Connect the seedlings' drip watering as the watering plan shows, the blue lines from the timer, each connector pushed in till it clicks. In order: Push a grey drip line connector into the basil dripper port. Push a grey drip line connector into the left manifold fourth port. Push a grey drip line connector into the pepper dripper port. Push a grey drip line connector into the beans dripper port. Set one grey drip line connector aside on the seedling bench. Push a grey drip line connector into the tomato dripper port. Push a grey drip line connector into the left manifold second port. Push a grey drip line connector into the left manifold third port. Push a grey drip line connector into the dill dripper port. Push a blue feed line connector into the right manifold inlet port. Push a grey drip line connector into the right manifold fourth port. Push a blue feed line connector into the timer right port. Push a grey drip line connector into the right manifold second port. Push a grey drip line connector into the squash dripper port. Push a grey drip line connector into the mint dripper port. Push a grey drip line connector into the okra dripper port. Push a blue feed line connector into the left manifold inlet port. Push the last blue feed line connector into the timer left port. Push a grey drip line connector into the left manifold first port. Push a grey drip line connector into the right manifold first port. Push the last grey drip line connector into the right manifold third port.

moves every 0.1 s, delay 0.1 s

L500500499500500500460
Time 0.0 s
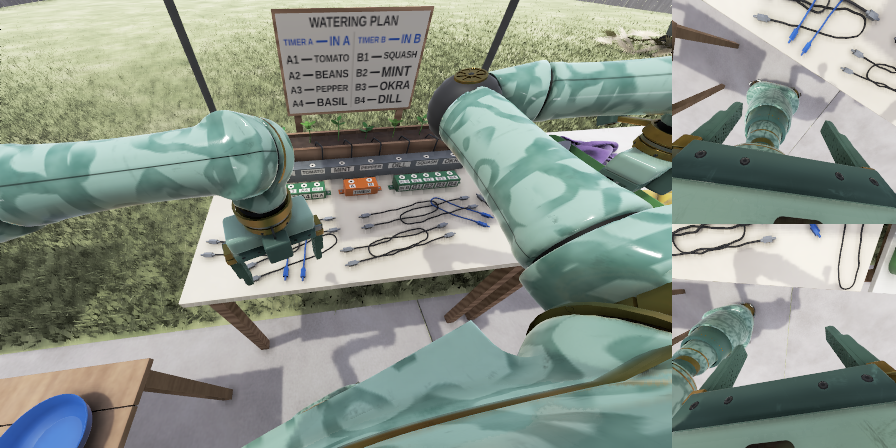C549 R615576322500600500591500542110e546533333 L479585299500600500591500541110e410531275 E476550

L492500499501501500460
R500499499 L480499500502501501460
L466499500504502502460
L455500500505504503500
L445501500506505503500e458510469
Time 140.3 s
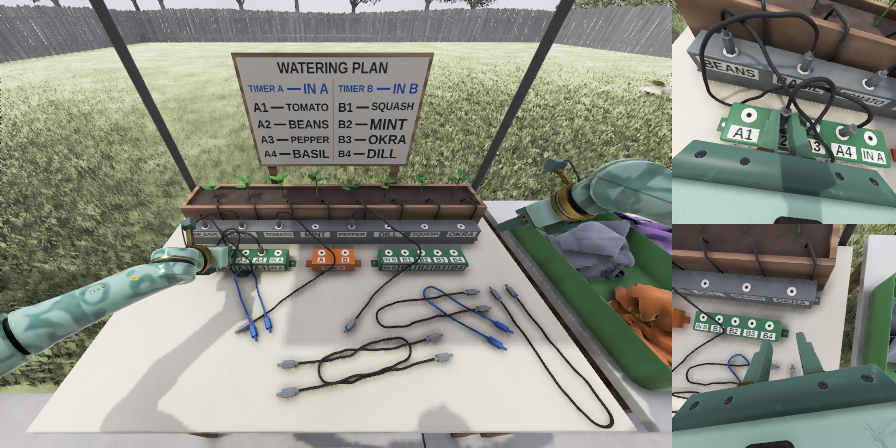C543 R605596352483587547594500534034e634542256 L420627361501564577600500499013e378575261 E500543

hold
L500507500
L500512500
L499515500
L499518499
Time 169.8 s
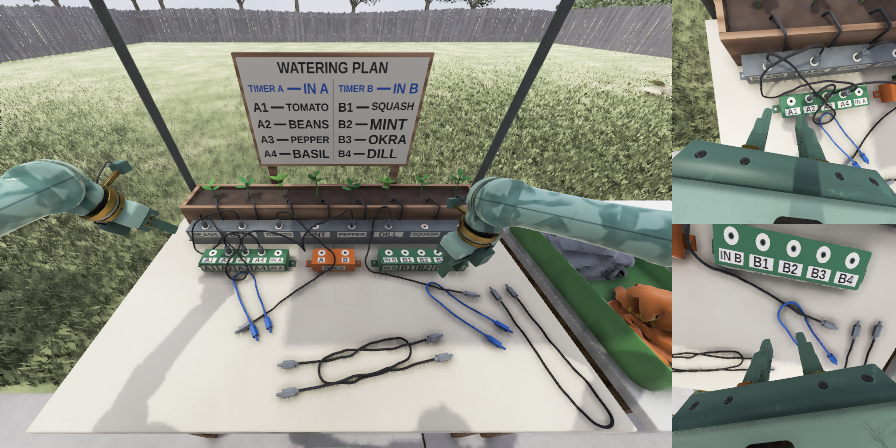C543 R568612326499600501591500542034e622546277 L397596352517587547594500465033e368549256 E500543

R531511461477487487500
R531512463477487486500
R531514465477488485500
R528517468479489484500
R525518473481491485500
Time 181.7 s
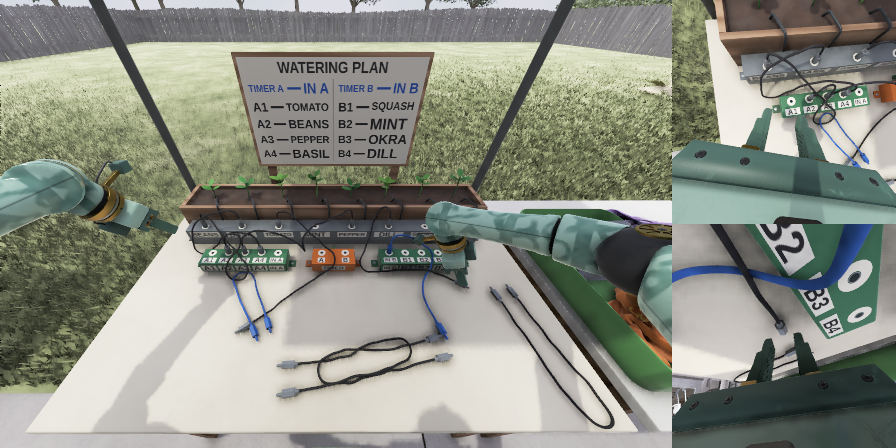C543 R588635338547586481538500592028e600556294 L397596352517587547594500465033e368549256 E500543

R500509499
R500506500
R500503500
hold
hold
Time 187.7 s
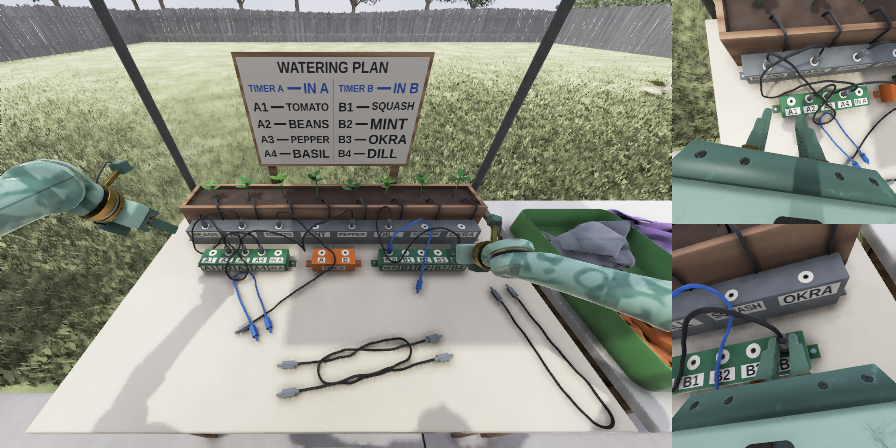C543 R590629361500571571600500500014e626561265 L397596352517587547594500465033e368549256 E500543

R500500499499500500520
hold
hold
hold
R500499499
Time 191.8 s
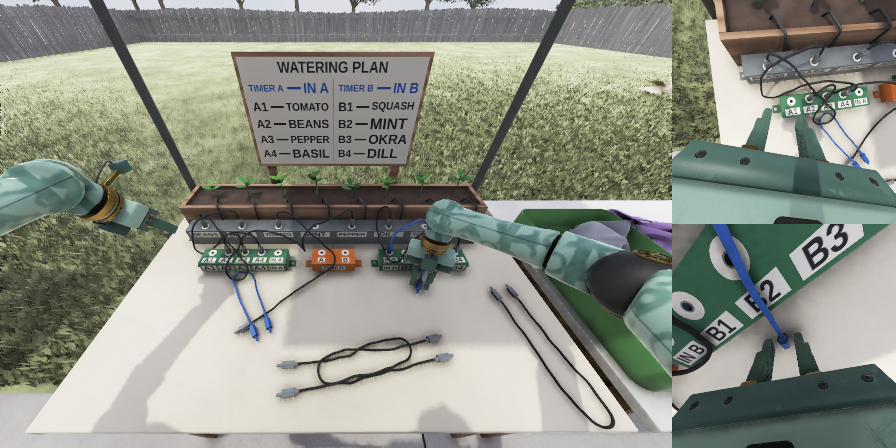C543 R557639336490597476592500461028e601565290 L397596352517587547594500465033e368549256 E500543

R501500500
R501500500
R499493500502499499500
R497482501506499498500
R492471504511497496500
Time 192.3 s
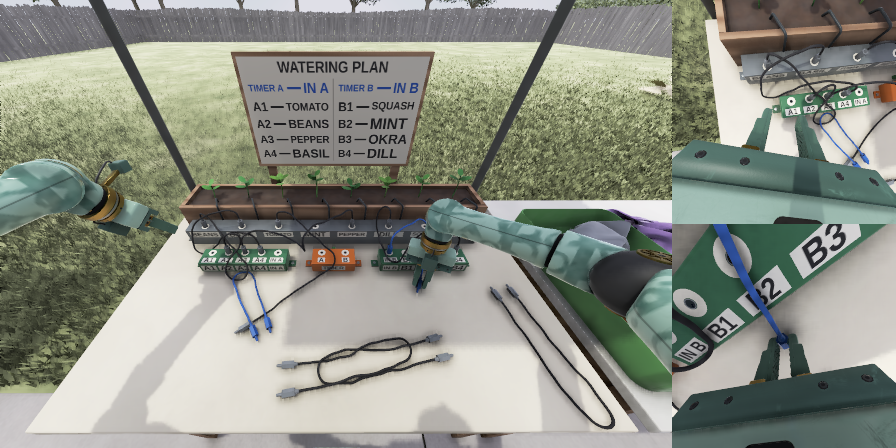C543 R557637336491597478592500462014e602564290 L397596352517587547594500465033e368549256 E500543

R485464508516494494500
R475463511521490493500
R466466514524487493500
R459472516525484493500
R456478517525483495500
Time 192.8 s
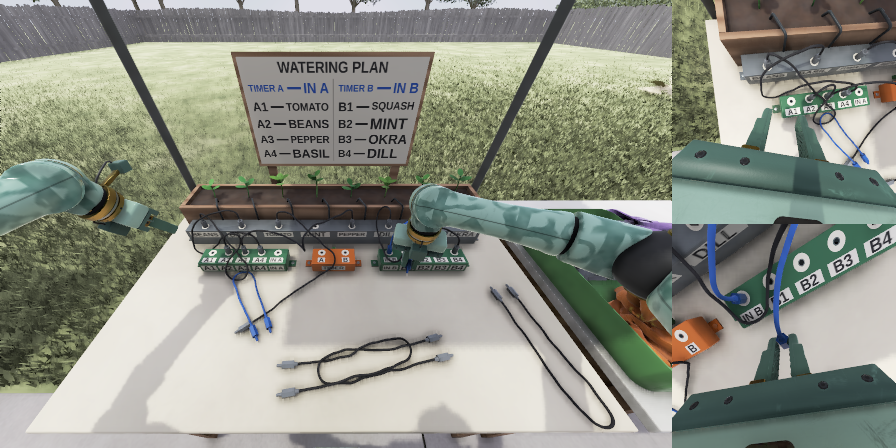C543 R546620341503599512597500477014e604556291 L397596352517587547594500465033e368549256 E500543

R452483518526482497500
R451489519526482499500
R450495520525482500500
R451500520524482501500
R456507519521484502500
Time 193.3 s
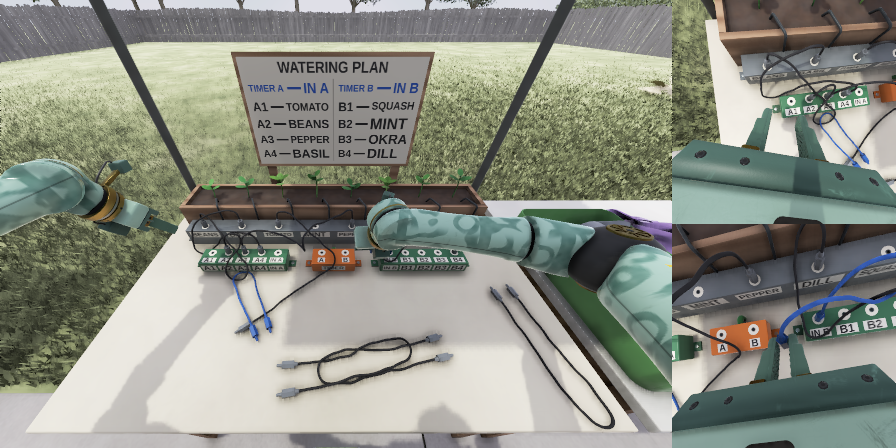C543 R520614351496584554600500508014e593559297 L397596352517587547594500465033e368549256 E500543

R464513518517486503500e483518500
R475517516512490503500
R486517512507494502500
R495515507
R499508504501499500500
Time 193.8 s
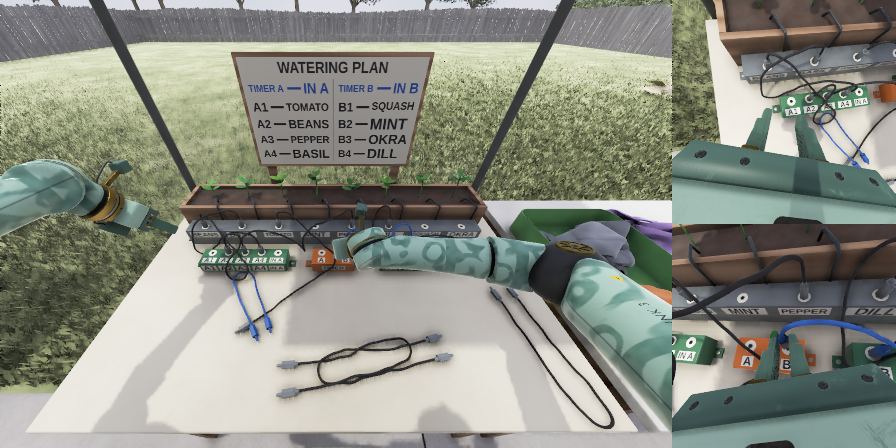C543 R506621360481569570597500526014e584568297 L397596352517587547594500465033e368549256 E500543

hold
hold
R501500499
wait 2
R501502499
R501506499
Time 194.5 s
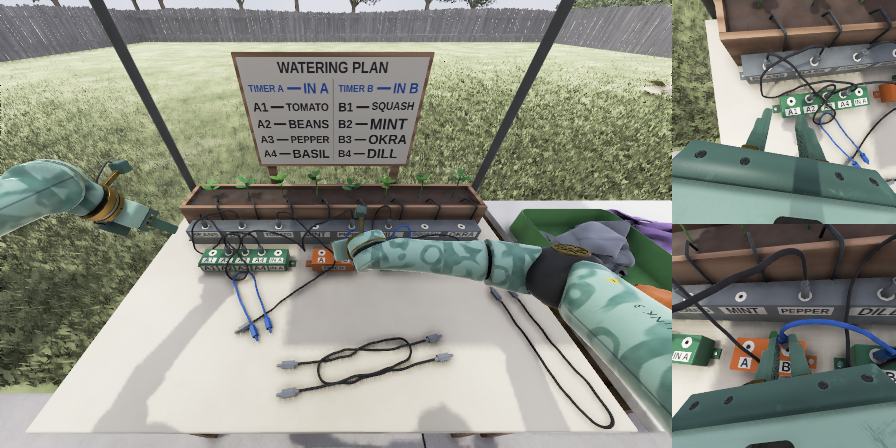C543 R506622360481569570596500526014e584569297 L397596352517587547594500465033e368549256 E500543

R501508499
R500509499
R500509499
R500508499
R500506499
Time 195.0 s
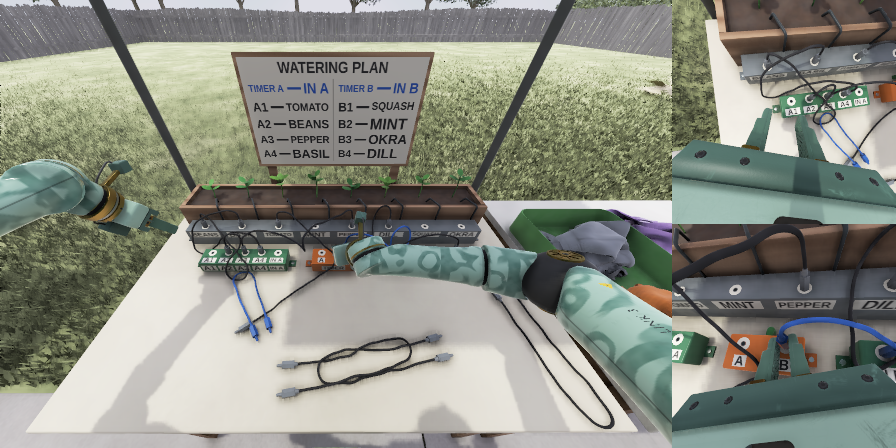C543 R506627360481569570597500526014e583571296 L397596352517587547594500465033e368549256 E500543

R501506499
hold
hold
hold
R501507499
R501512499500500499500e497502500
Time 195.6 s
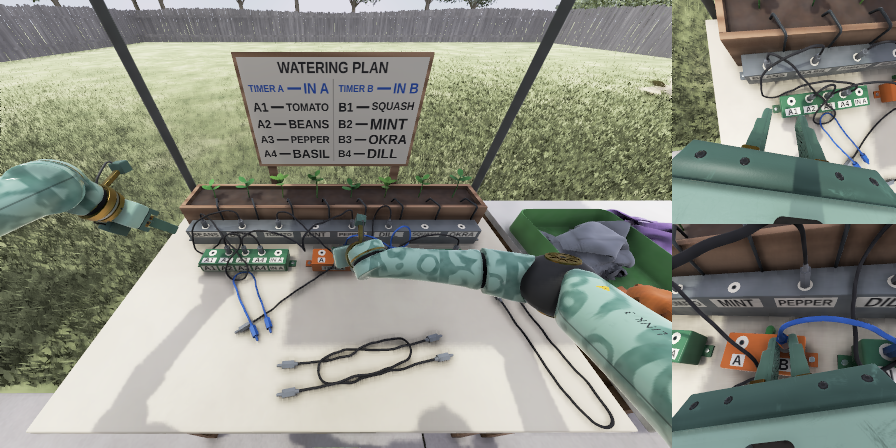C543 R506628360481568571596500526014e583572296 L397596352517587547594500465033e368549256 E500543

R501515499
R501517499
hold
R501513499
R501509499
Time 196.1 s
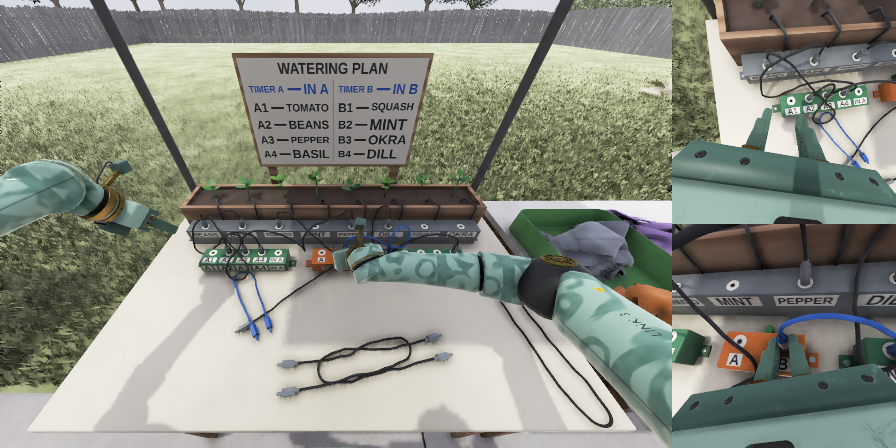C543 R506630361481566573597500526014e582574296 L397596352517587547594500465033e368549257 E500543

R501505499
R501502499
R501501499
R501500499
hold
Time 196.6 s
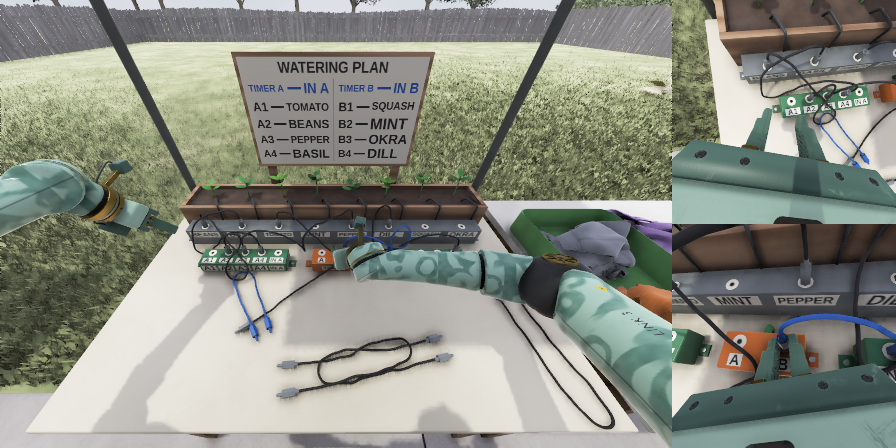C543 R506630360481568571596500526014e583573295 L397596352517587547594500465033e368549256 E500543

hold
R501500499499500500520
hold
hold
hold
R500497497
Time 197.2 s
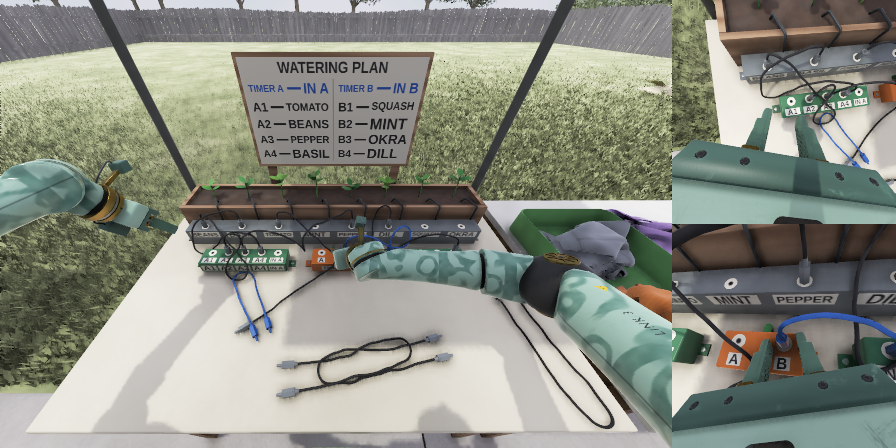C543 R506630360481568570596500526034e583573295 L397596352517587547594500465033e368549256 E500543

R501493493501500500500
R504486486501499500500
R507480477499498500500
R512476468494494498500e527481497
R517475459488487496500e534469497
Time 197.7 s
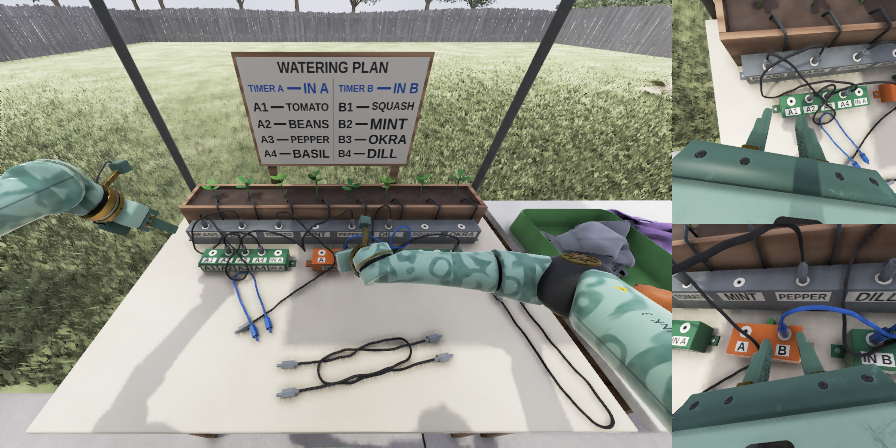C543 R508623352479569569596500529034e588571294 L397596352517587547594500465033e368549256 E500543

R521479456484481493500e535463496
R523485458482478491500
R523491462481477489500
R522495466482477487500
R523497468482477485500
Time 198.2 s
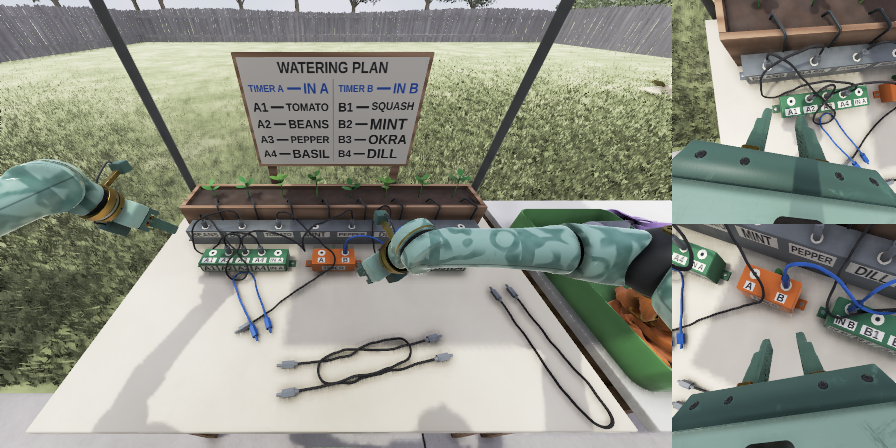C543 R520615332472588538579499561034e604555292 L397596352517587547594500465033e368549256 E500543

R523498471483477484500
R524500472485478483500
R524501474487478482500
R525503475488477480500
R525503477489477479500
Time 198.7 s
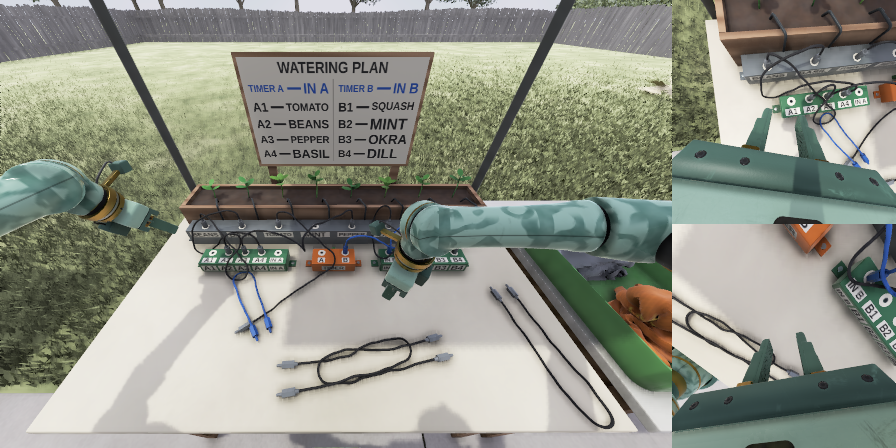C543 R532615317492599506548499588034e605544292 L397596352517587547594500465033e368549256 E500543

R525504478491478478500
R524505480493478477500
R525507482495478477500
R525508483496479476500
R524510484498480476500
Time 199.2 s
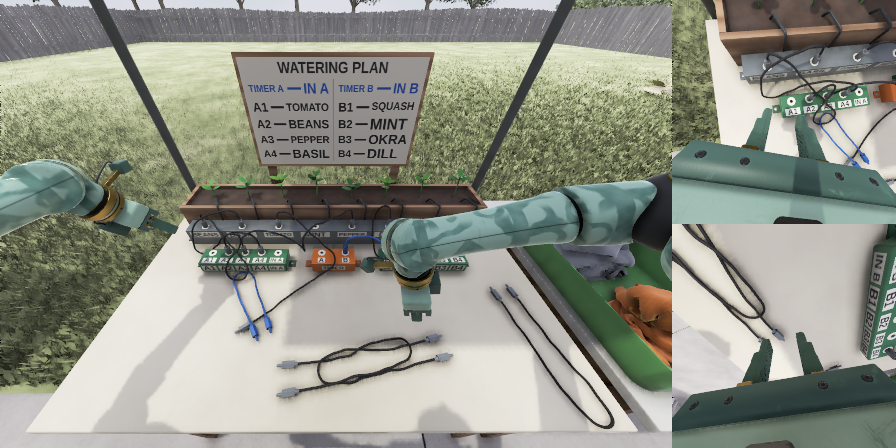C543 R545618307530595498509499600034e597539298 L397596352517587547594500465033e368549256 E500543

R522512486500481476500
R519515489502483478500
R515516492503486481500
R511516495502490484500
R506516497502494488500
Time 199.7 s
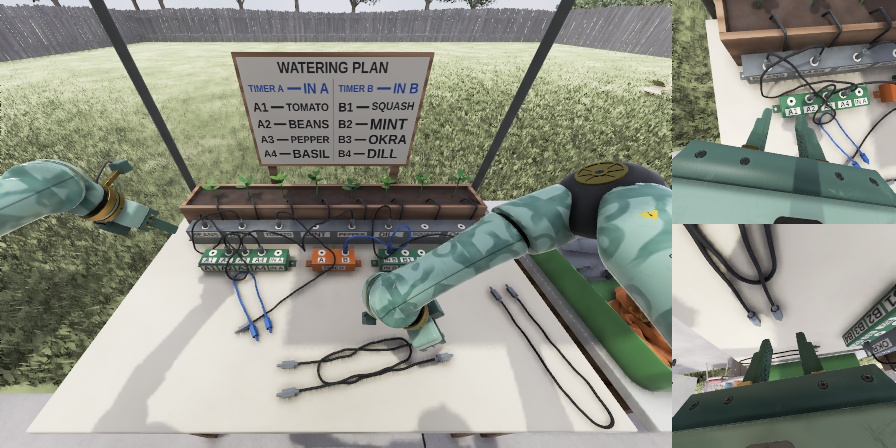C543 R555626301562577514479500598034e581540304 L397596352517587547594500465033e368549256 E500543

R503513498502497493500
R502507499501499497500
hold
hold
hold
R501505500500500500494
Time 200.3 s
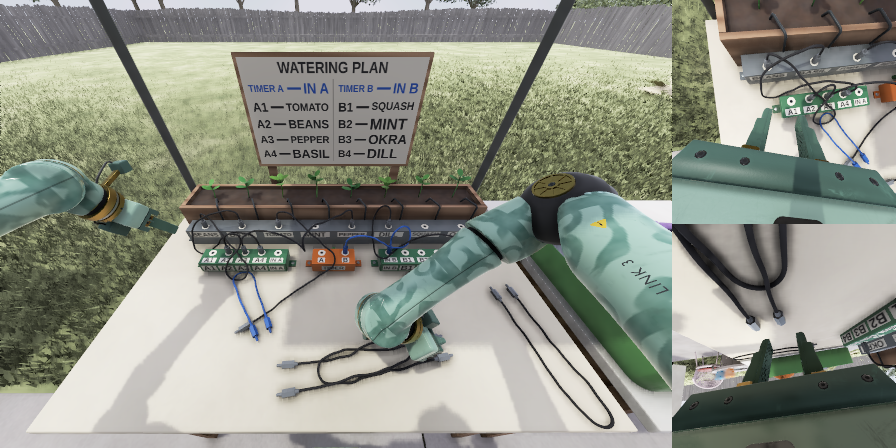C543 R556630301568571517475500597034e573544305 L397596352517587547594500465033e368549256 E500543

R503510500
R503514500500499500500
R503515500e506521496
R502514500e508523495
R501512499e506518496
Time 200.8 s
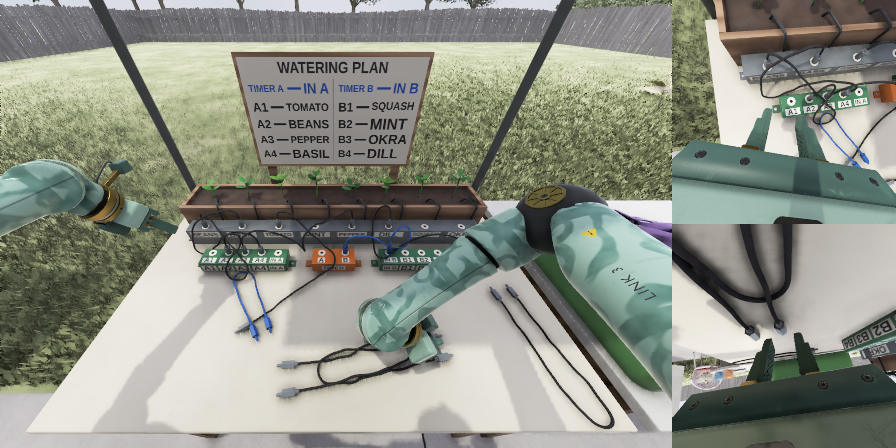C543 R557635301568571518474500597028e574549305 L397596352517587547594500465033e368549256 E500543

R500509500e502513497
R500506500
R500503500
hold
hold
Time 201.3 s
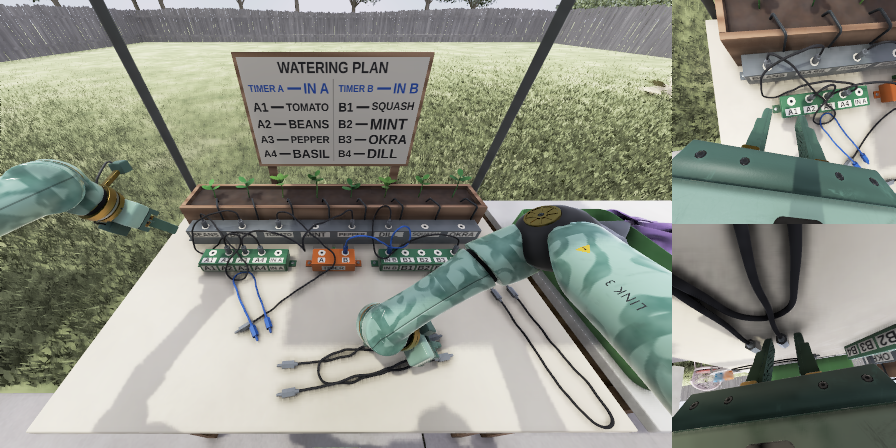C543 R557640301568571518474500597028e576555303 L397596352517587547594500465033e368549256 E500543

R501500499500500499500
hold
R500500500
R499500500500500500472
hold
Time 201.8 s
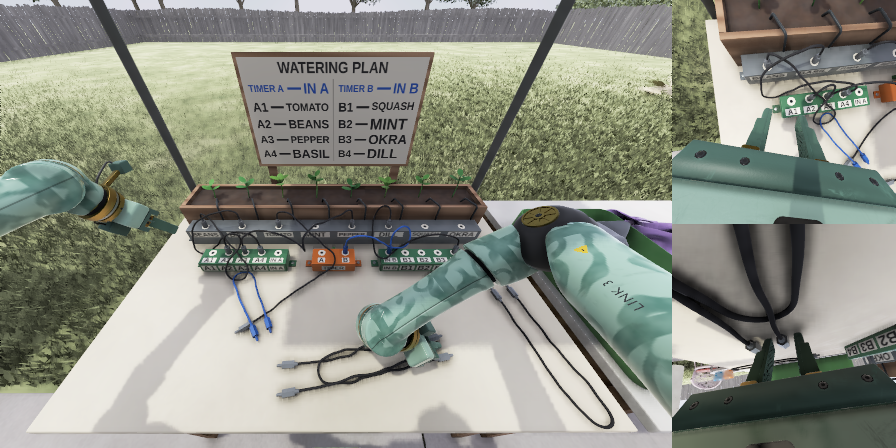C543 R557640301569570518475500597024e576555303 L397596352517587547594500465033e368549256 E500543

hold
hold
R500498500500500501500
R500490500500501505500
R499481502499503510500
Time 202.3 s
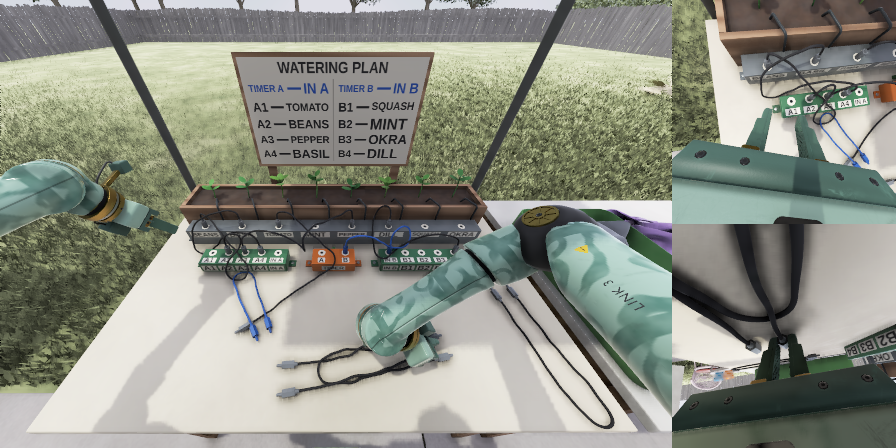C543 R557639301568571518475500597013e576555303 L397596352517587547594500465033e368549256 E500543

R500477504497508515500
R500477506497513518500
R501479510498518520500
R501482512499521521500
R501485515500522521500
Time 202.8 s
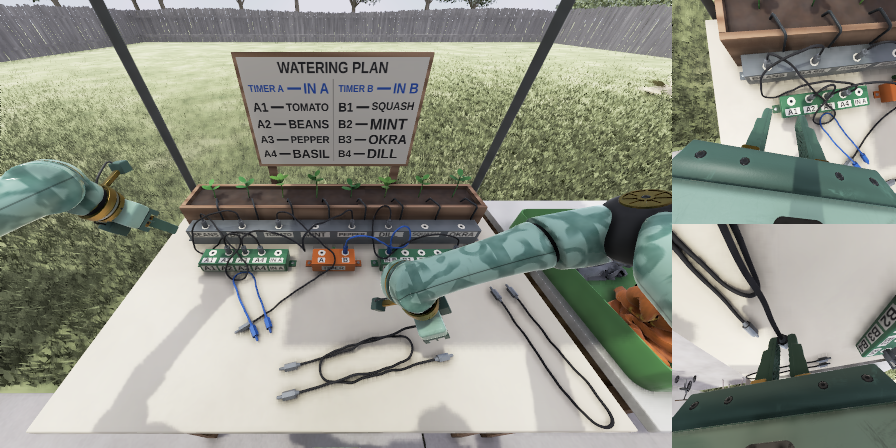C543 R557628305546589503496499600013e594546299 L397596352517587547594500465033e368549256 E500543

R501487516502522521500
R501489517504523520500
R501490519506523519500
R501492520508523518500
R502492522509524518500
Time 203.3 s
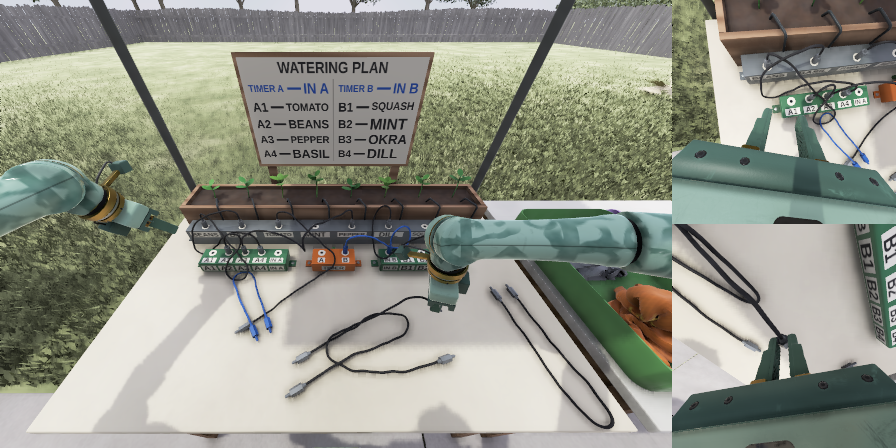C543 R557622314511599496537499593013e613545287 L397596352517587547594500465033e368549256 E500543

R502493523510524517500
R503494524511524516500
R503495525513524514500
R504495525514524513500
R505495527515524511500
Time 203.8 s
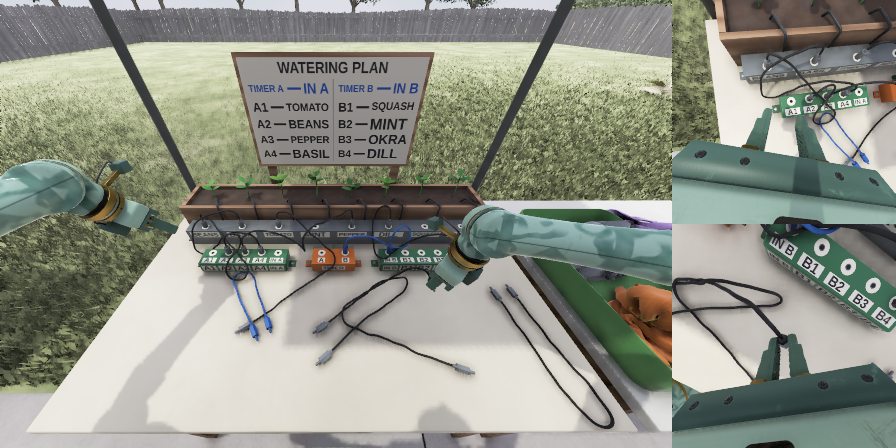C543 R558619326485597517574499568013e623547275 L397596352517587547594500465033e368549256 E500543

R505496528516524510500
R505498529516524509500
R506499531517524508500
R507500532517524506500
R507501533516523504500
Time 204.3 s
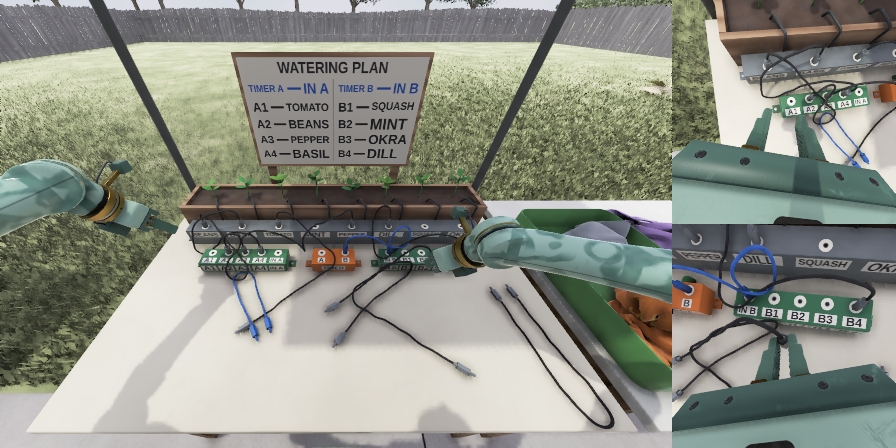C543 R562618342485585550596500529013e626551271 L397596352517587547594500465033e368549256 E500543

R506503533515520502500
R505505531512516501500
R504506526508511500500
R502506519505506499500
R500504510
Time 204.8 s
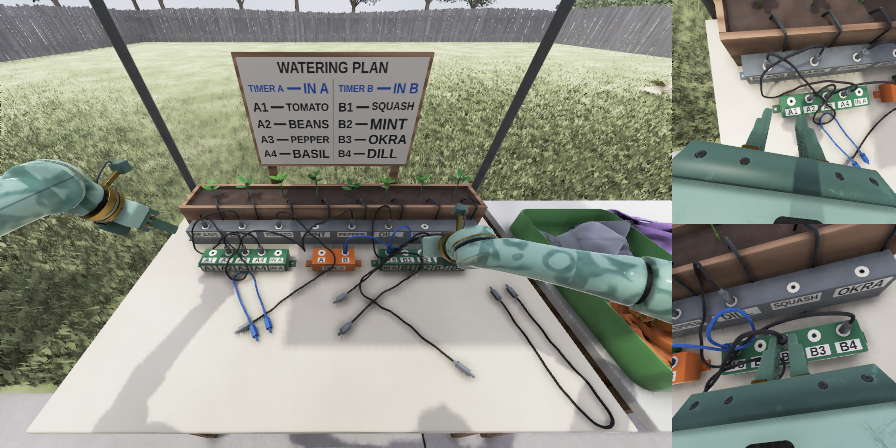C543 R565620358500573568600500500013e620559275 L397596352517587547594500465033e368549256 E500543

R499502504
hold
hold
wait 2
R499502500500500501500
R499505501500499501500
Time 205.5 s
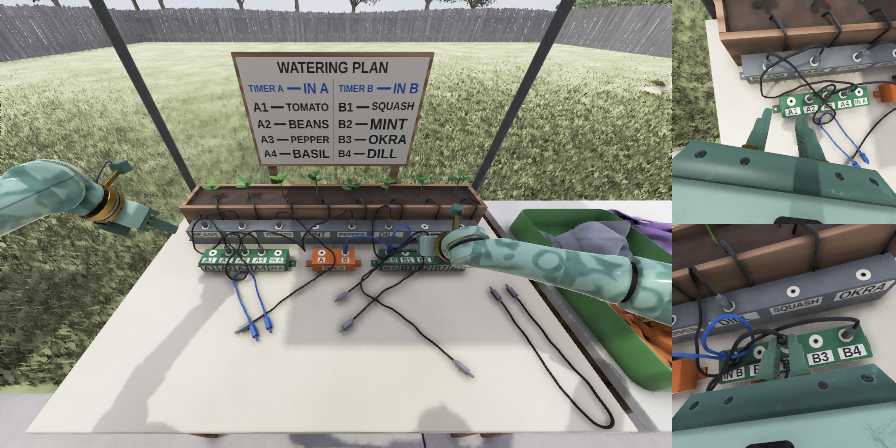C543 R565622360501572569600499500013e618561277 L397596352517587547594500465033e368549256 E500543

R499508501
R500509500
R500509499
R500508499
R500507499
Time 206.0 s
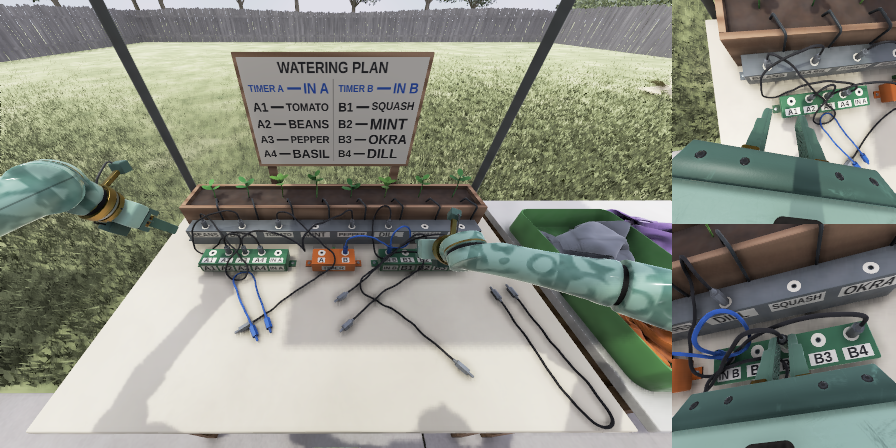C543 R564626360500572569600500500013e617563277 L397596352517587547594500465033e368549256 E500543

R500506499
R500504499
hold
hold
hold
